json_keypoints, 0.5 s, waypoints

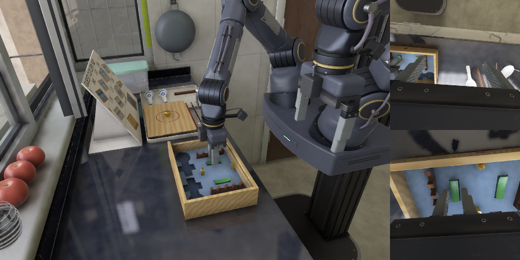R 445 82 38, 0 0 -100, 0 100 0, 23. L 311 348 276, 0 0 -100, 0 100 0, 110. Base. Camera 639 733 557, -18 -84 -52, -97 23 -4
{"right": {"points": [445.6, 82.0, 158.4, 445.4, 60.4, 38.4, 445.4, 103.5, 38.4]}, "left": {"points": [310.9, 348.2, 395.8, 310.7, 413.2, 275.8, 310.7, 283.2, 275.9]}, "base": [0.0, 0.0, 0.000]}

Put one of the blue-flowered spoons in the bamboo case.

{"right": {"points": [454.8, 20.1, 218.7, 451.1, -6.9, 98.7, 458.5, 46.7, 98.6]}, "left": {"points": [310.6, 348.0, 396.0, 310.5, 413.1, 276.1, 310.5, 283.1, 275.9]}}
